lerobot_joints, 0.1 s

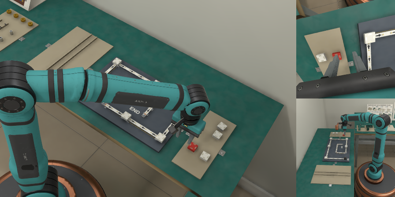R joints 58 -2 111 0 70 -46, 356 -474 64, 0 1 -100, 22 98 1, 39. Camera -392 -541 1179, 60 18 -78, 36 -93 7
{"j1.pos": 58.2, "j2.pos": -1.9, "j3.pos": 111.5, "j4.pos": 0.4, "j5.pos": 70.5, "j6.pos": -45.7, "grip.pos": 36}

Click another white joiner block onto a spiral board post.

{"j1.pos": 61.9, "j2.pos": 3.0, "j3.pos": 107.2, "j4.pos": 0.1, "j5.pos": 69.5, "j6.pos": -49.8, "grip.pos": 36}
